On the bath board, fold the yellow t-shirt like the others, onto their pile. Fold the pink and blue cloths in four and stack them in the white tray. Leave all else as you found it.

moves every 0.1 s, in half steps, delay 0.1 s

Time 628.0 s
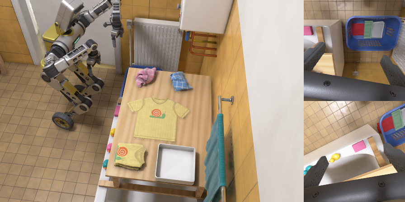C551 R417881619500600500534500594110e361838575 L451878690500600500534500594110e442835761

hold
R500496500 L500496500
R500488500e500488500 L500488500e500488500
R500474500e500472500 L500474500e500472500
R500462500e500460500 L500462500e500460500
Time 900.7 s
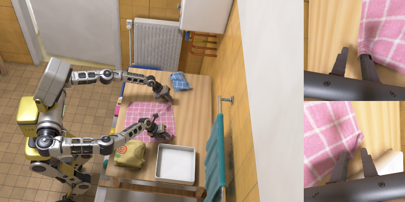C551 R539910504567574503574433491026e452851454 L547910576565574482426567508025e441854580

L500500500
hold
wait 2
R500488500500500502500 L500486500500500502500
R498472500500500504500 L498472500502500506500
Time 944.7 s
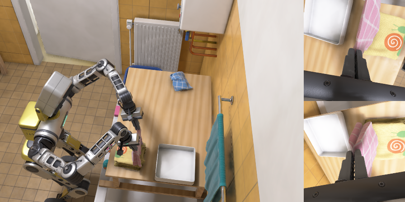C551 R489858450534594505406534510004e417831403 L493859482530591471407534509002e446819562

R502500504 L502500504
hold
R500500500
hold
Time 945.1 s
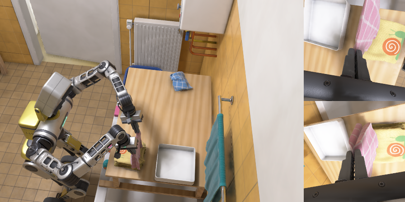C551 R489859448534594504407534512004e417830403 L493859480530591470407534511002e446819561

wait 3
R500500500
hold
hold
R502500500 L502500500
R512500499498500494500 L512500499500500494500
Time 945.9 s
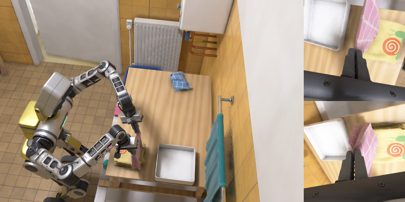C551 R489859448534594504407534512004e417830403 L493859480530591470407534511002e446819561

R526500498499500488500 L526500500499500488500
R542500499499500482500 L542500499497500482500
R556500497497500476500 L556500499497500476500
R562502498498500472500 L562502498498500474500
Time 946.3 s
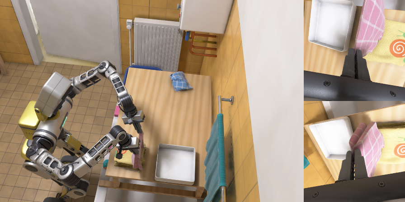C551 R495858448544590503410543511004e418832404 L499859480539587469411544511002e447820561

R562502496498500472500 L560502496498500472500
R562502496498500472500 L560502496498500472500
R560500496496498472500 L560500498498498474500
R560502496496498472500 L560502498498498474500
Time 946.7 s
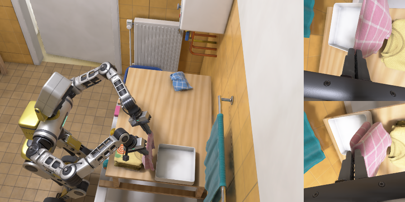C551 R509859447561579502421561510004e420835404 L513859479555577467421561510002e448822560

R560502496498500472500 L560502496498500472500
R562502496498500474500 L560502496498500472500
R562502496498500474500 L562502496496500474500e507510486
R562502494498500472500 L562502496496500474500
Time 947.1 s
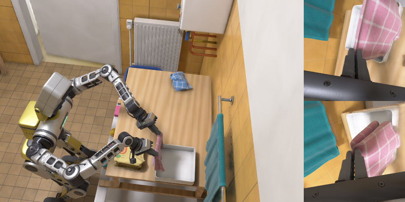C551 R522859446575566500434575507004e423838406 L526859478569564466435575508002e450825557

R562504494498500472500 L562504494498500472500
R564504494498500472500 L564504494498500472500
R566504494498500472500e519520521 L566504496498500472500
R564506494498500472500 L564504494498500472500
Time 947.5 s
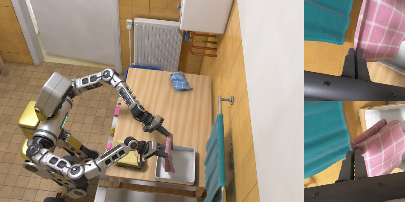C551 R536860444587549499451587506004e427843410 L539860476580548465451587506002e452830553

R562506494498500472500 L564506494498500472500
R560508494498500472500 L562508494496500474500
R558508493498502472500 L558508495496498474500
R554508495498502472500 L554510497498498472500
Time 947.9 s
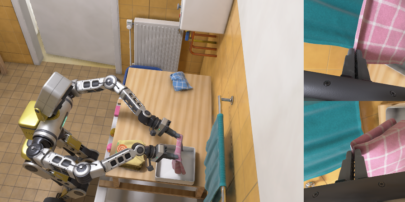C551 R551862443596528498472596503004e431850416 L554862475589528464472596503002e455839546

R550512495498500474500 L550514495498500474500
R544526497497500480500e519554547 L544526497497500480500
R538540494499500486500 L538538496499500486500
R528544496499500490500 L528540498499500490500
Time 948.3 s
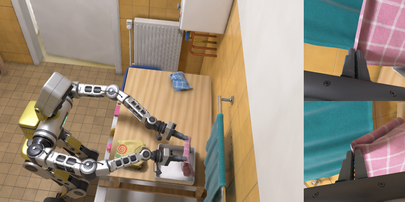C551 R559866442599514498486599502004e436861426 L563866474592514463485599502002e457853537

R520534497 L518532499498500492500
R510518499e502506528 L510518501
R502502498500502498500e504494508
hold
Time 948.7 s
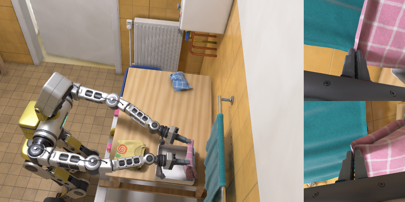C551 R563872441599511498489599501004e437863433 L567872473592510463490599501002e456859533

hold
hold
hold
R500500500
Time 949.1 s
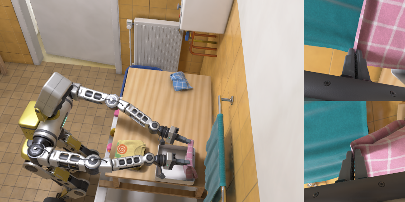C551 R563872441599510497490599501004e437863432 L567872473592510463490599501002e456859533

hold
hold
hold
hold
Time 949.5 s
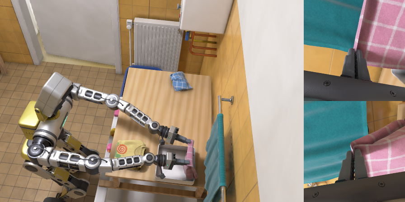C551 R563872441599510497490599501004e437863432 L567872473592510463490599501002e456859533

hold
R502512500 L502510500
R502524500500498502500 L502522502502500502500
R498536500502498508500 L498536502502500508500
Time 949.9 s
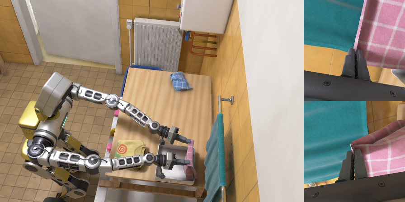C551 R563874441599511498489599501004e437864434 L567874473592511463489599501002e455861532

R492538500501500512500 L492538502501498512500
R482536499501502516500 L482536501503498516500
R474534500503500520500 L474534502503500522500
R470530502503500524500 L472532504503500524500
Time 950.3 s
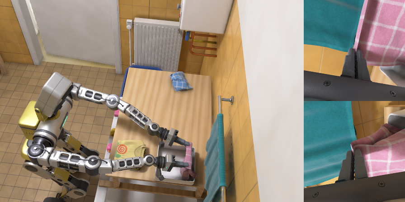C551 R560882442597522498478597503004e436863428 L563882474591522464477597503002e457858536

R472532502503500524500 L472530504503500524500e501464520
R472530502503500524500 L472530504503500524500e501470516
R472530502503500524500 L472528504503500524500e501476514
R474526502503500524500 L472528504503500524500
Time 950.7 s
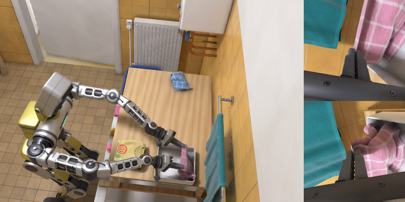C551 R554889442592539499461592505004e435860422 L557888474585538464461592505002e457852540

R474526502503500524500 L474526504503500524500
R472526502503500524500 L474528502503500524500
R472528502501500524500 L474528502503500524500
R474526502501500524500 L474526502503500524500
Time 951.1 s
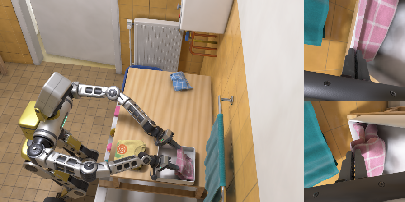C551 R548894443584555499445583506004e434858421 L552894475577553465445583507002e457851542

R476524503503500522500 L474526502503500524500
R476524503503500522500 L474526502503500522500
R474526502503500524500 L474526502503500522500
R474526502503500524500 L474526502503500524500
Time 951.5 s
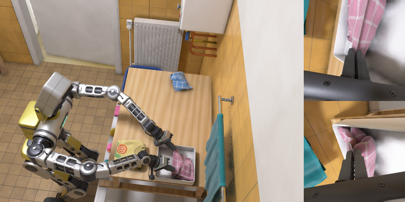C551 R543899444575567500434574508004e434858421 L547899476568565466434574508002e458852543

R474526502503500524500 L474524502503500524500
R474526502503500524500 L474524502503498524500
R474524502503500524500 L474524504503498524500
R472524502503500524500 L472524502503500522500
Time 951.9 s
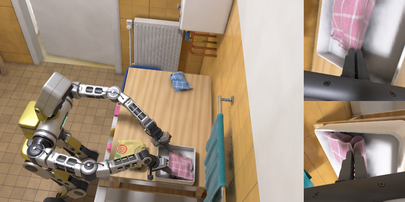C551 R538904444562579502421561509003e435859423 L541904476556577468421561509002e458854542

R472522502501500522500 L472522502503500522500
R478518501501500518500 L478518503501500518500
R484512501501500514500 L484512501501500514500
R492506502 L492508502
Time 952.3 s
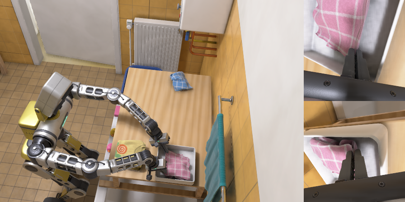C551 R533909445549587504413549510003e436859426 L536908477544584469413549510002e457855540

hold
L500500502500500500500
hold
R500500500
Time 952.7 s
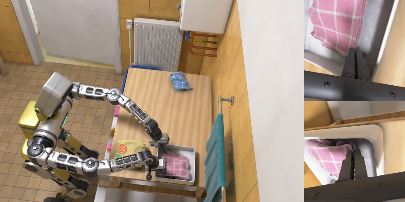C551 R532909445548588504412547510003e436859426 L535909477542586469412547510002e457855540

hold
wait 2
R498500498 L498500500
R494500500500500504500 L496500500500500502500
R490500499500500506500 L492500502500500504500
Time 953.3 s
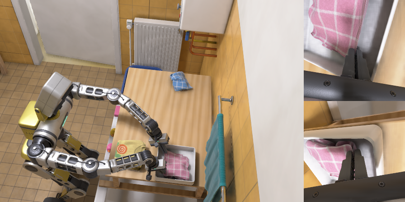C551 R531909445547588504412546510003e435859426 L535909477542586469412546510002e457855541

R488500501502500506500 L490500501500500506500
R488500499502500506500 L488500501502500508500
R486500499500500508500 L486500501502500508500
R486500501500500508500 L486500501500500506500
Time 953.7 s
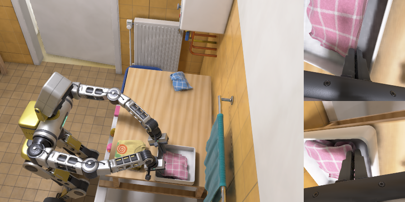C551 R528909445542591504409541510003e435859425 L532909477537588470410541511002e458855541

R486500503500500508500 L488500503500498506500
R488500501502500506500 L488500503502500508500
R488500499500500504500 L488500501502500506500
R486500499500502504500 L486500501
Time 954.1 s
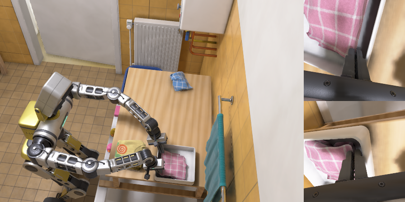C551 R526909446538592505408538510003e435858424 L530909478533589470408538510002e458854542

R486500499 L486502501500500502500
R488500501500500502500 L488502503
R488500501 L488500501500500502500
R488500501500500502500 L488500501
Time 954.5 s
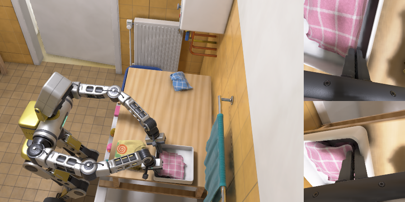C551 R523909446537593504408537511003e434858421 L527909478532590470407536510002e458853545

R488500499500500504500 L488500501502500502500
R488502501 L488500503
R488502501 L488500501500500502500
R488500501502500502500 L490500501500500502500
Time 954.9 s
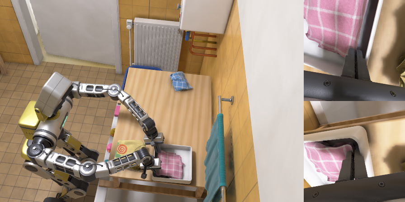C551 R520909446535593504407535511003e433857419 L524909478531590470407535511002e458852547

R490500499 L492500502
L494500502500500502500
hold
hold
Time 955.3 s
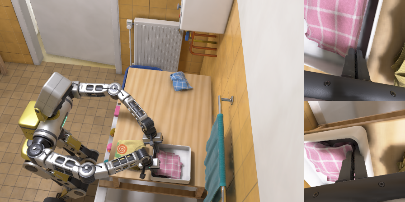C551 R519909446535594505407534511003e433857418 L523909478530591470407534511002e458851548

R500500500
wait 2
R506488498498500494500 L508488498500500494500
R514472499497500488500 L516472499499500488500
R522454497497500480500 L522456497499500480500
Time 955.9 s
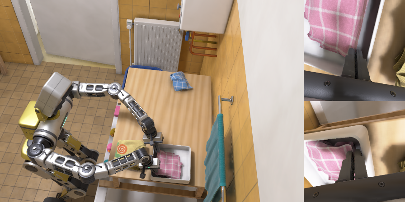C551 R521906446539592504408538510003e432856417 L525906478534589470408538510002e458850548

R528446498498500474500 L528446498498500474500
R532442496498500472500 L532444496498500472500
R534446496498500472500 L534446498498500472500
R534446496498500472500 L534448498498500472500
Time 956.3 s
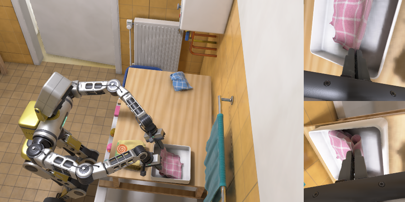C551 R528893445558581502419558509003e431852414 L532893477553579468419558510002e457845550

R532448498498500472500 L532448498498500472500
R532450498496500472500 L532450498498498472500
R532452496496500472500 L532450496498498470500e492476498
R534454496498500470500 L534454496498500470500e494480496
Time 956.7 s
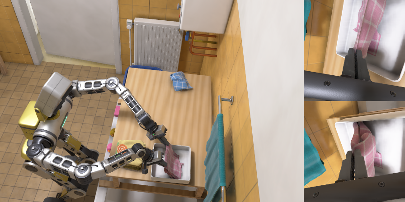C551 R534884445572569500431572507003e430850413 L538884477566567467431572508002e456840550

R534458496498500470500 L536456496496500472500e496488496
R536462496498500472500 L538462498496500472500e498492492
R538464496498500472500 L538464496498500472500
R540466494498500472500 L538466496498500472500
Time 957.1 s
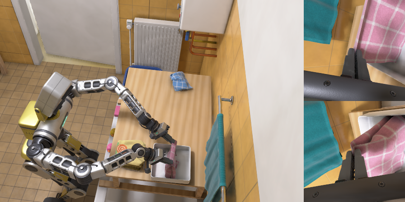C551 R542875444585552499448585506003e430849414 L546875476579551465448585506002e455838548

R540470494498500470500 L540470496498500472500
R542474497498500470500 L544474497498500470500
R546480495496502472500 L546478497498500470500
R553488493498502474500 L550490495498500474500
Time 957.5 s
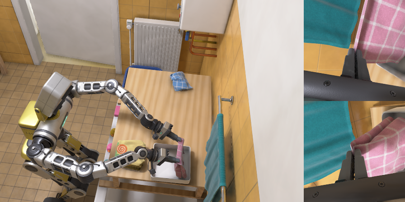C551 R551870442594533498467594504003e432853418 L555870475588532464467594504002e456842544

R552500495497500476500 L554500495497498478500
R546508495497500482500 L546508495497500482500
R534510496499500488500 L534510498499500488500
R518504499 L520504501498500494500
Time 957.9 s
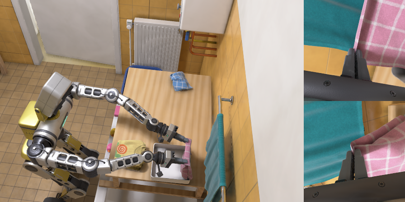C551 R561871442598520498480598502003e436859429 L565871474591520464480598502002e456853535

hold
hold
L500500500
hold
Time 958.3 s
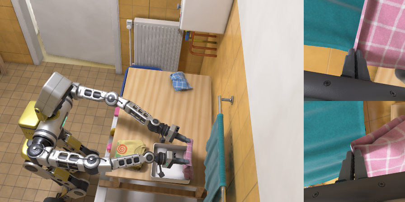C551 R562871442598520498480598502003e437859431 L566871474591519463481598502002e456854533

hold
hold
hold
hold
